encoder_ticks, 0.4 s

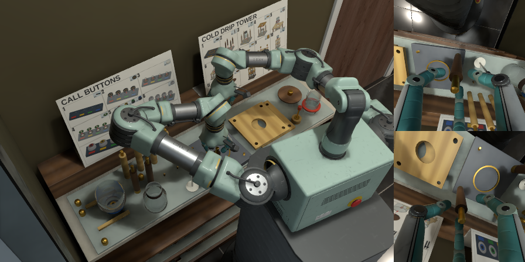R joints 85 1 -78 81 -141 125 117, 497 72 177, 0 0 -100, -13 99 0, 50, tips 0 -27 146, 41 21 149, -23 13 147. L joints 110 45 -112 141 -114 89 -152, 332 186 167, 0 -1 -100, -78 63 -1, 43, tips 0 27 146, 30 -22 148, -21 -13 146. Torso joints 331. Base. Camera -392 571 1345, 56 -25 -79, -41 -91 0
3015,2058,1158,2965,442,3471,3379,50,0,-27,146,41,21,149,-23,13,147,3296,2559,778,3649,756,3057,319,43,0,27,146,30,-22,148,-21,-13,146,331,0,0,2048

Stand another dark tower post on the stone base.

3095,2138,1180,3062,500,3540,3364,38,0,-26,146,24,13,147,-23,13,146,3423,2618,835,3593,899,3164,314,36,0,26,146,23,-13,147,-21,-13,146,331,-1,0,2048
